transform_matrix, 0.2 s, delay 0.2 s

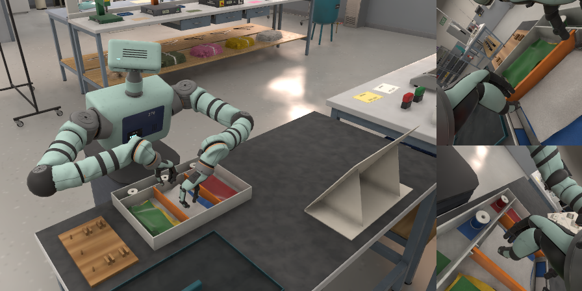R 377 -64 80, 0 0 -100, 3 100 0, 18, tips 13 24 104, 18 54 105, 3 55 105. L 526 -68 79, 0 0 -100, 4 100 0, 17, tips 12 -24 104, 18 -54 105, 3 -55 105. Base. Camera 1327 -636 856, -66 57 -50, 66 76 0
right matrix: -0.999 0.033 0.001 0.377 0.033 0.999 0.004 -0.064 -0.001 0.004 -1.000 0.080; gripper: 0.018; thumb: 0.013 0.024 0.104; index: 0.018 0.054 0.105; middle: 0.003 0.055 0.105
left matrix: -0.999 0.036 0.001 0.526 0.036 0.999 -0.003 -0.068 -0.002 -0.003 -1.000 0.079; gripper: 0.017; thumb: 0.012 -0.024 0.104; index: 0.018 -0.054 0.105; middle: 0.003 -0.055 0.105
base: 0.000 0.000 0.000

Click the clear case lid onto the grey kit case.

right matrix: -0.999 0.033 0.000 0.376 0.033 0.999 0.005 -0.062 0.000 0.005 -1.000 0.106; thumb: 0.013 0.024 0.105; index: 0.018 0.055 0.105; middle: 0.003 0.055 0.106
left matrix: -0.999 0.034 -0.006 0.527 0.034 0.999 -0.008 -0.066 0.005 -0.008 -1.000 0.106; thumb: 0.012 -0.025 0.104
